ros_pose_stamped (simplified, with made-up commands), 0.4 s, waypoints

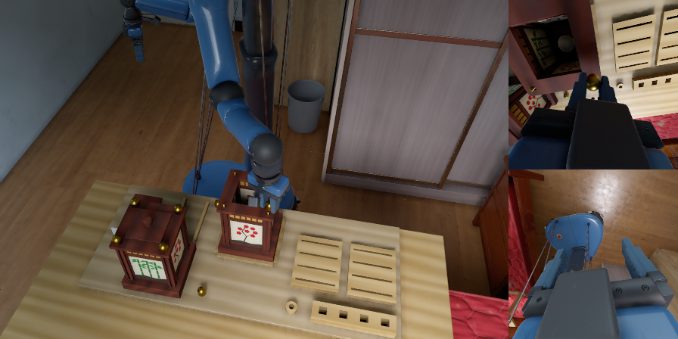R 310 -225 984, 1 0 -100, 0 -100 0, 94. L 2 672 1019, -8 -7 -99, -70 72 0, 24. Base. Camera 203 1395 1940, -15 -67 -72, -98 22 0
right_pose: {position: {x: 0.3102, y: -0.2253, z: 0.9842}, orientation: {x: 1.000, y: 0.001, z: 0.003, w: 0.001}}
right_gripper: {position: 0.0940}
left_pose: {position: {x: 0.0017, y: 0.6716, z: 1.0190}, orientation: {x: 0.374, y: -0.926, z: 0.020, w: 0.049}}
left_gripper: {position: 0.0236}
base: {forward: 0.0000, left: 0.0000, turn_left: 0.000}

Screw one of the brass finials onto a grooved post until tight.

right_pose: {position: {x: 0.3104, y: -0.2252, z: 0.9841}, orientation: {x: 1.000, y: 0.001, z: 0.002, w: 0.001}}
left_pose: {position: {x: 0.0062, y: 0.6753, z: 1.0107}, orientation: {x: 0.377, y: -0.925, z: 0.023, w: 0.050}}
left_gripper: {position: 0.0002}
base: {forward: 0.0001, left: 0.0000, turn_left: 0.000}
